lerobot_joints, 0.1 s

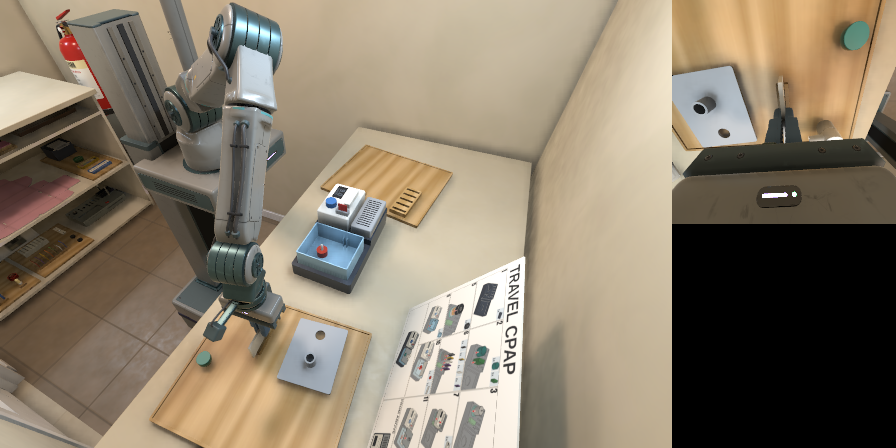R joints 16 53 -36 99 45 43 9, 458 -352 48, 1 0 -100, -100 -9 -1, 3. Torso joints 536. Base. Camera 749 -572 679, -32 63 -71, 90 43 -2
{"j1.pos": 16.0, "j2.pos": 53.2, "j3.pos": -36.1, "j4.pos": 99.2, "j5.pos": 44.7, "j6.pos": 42.8, "j7.pos": 9.3, "grip.pos": 3, "t1.pos": 536.4, "forward.pos": 0.0, "left.pos": 0.0, "turn_left.pos": 0.0}

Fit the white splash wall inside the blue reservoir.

{"j1.pos": 12.6, "j2.pos": 48.7, "j3.pos": -38.9, "j4.pos": 100.9, "j5.pos": 41.8, "j6.pos": 45.7, "j7.pos": 12.3, "grip.pos": 0, "t1.pos": 536.5, "forward.pos": 0.0, "left.pos": 0.0, "turn_left.pos": 0.0}
